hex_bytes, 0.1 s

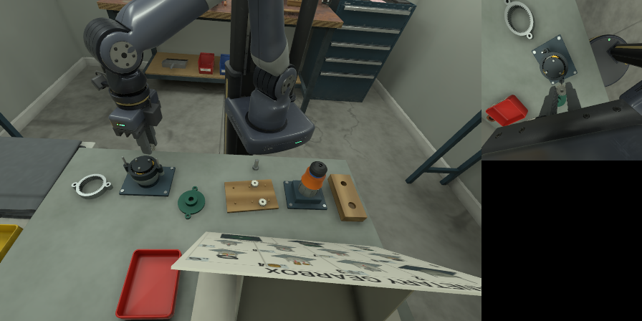R -193 381 371, 1 100 0, 17 0 99, 19. Base. Camera 522, 5 75 66, 100 -7 0

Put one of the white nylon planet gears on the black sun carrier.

8AC7ED824800800800E24800800800
